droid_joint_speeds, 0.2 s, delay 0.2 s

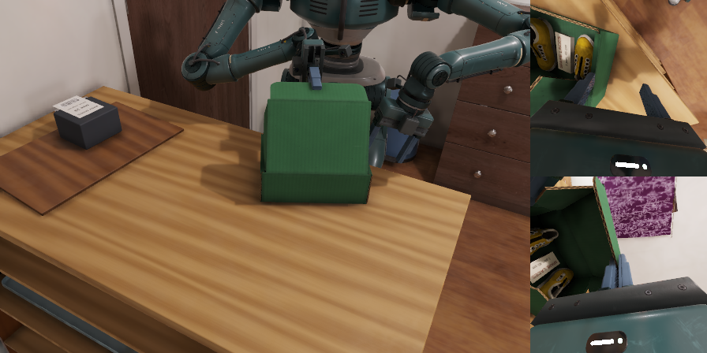R joints 40 29 -72 136 -29 -84 157, 442 -40 220, 97 19 -11, 11 3 99, 3. L joints 77 46 -88 106 -95 69 -109, 449 125 79, 6 -30 -95, -19 93 -31, 80. Torso joints 397. Base. Camera 1357 -2 653, -79 -13 -59, -17 99 1

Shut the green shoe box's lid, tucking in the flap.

[-0.34, -0.13, 0.01, 0.00, -0.28, -0.15, -0.13, 0.87, 0.01, 0.00, 0.00, 0.01, 0.00, 0.01, 0.01, 0.28, -0.002, 0.000, 0.000, 0.00]
